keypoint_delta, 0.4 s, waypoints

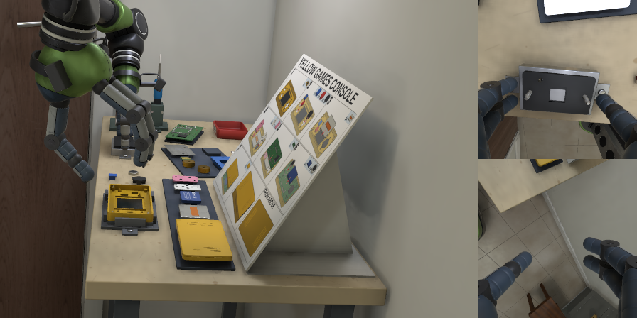R -126 254 890, 45 89 1, 87 -44 -22, 59, tips 0 -38 145, 12 38 147, -12 38 147. L -207 411 1636, 4 100 1, 14 1 -99, 92, tips 0 55 145, 12 -54 146, -12 -54 147. Base. Camera 443, 2 26 97, 100 -9 0

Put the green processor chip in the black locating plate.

R500500500496502501504498499t500500500i500501500m500501500 L515464495505499534487502460t500482488i500520488m500518489 B500500500
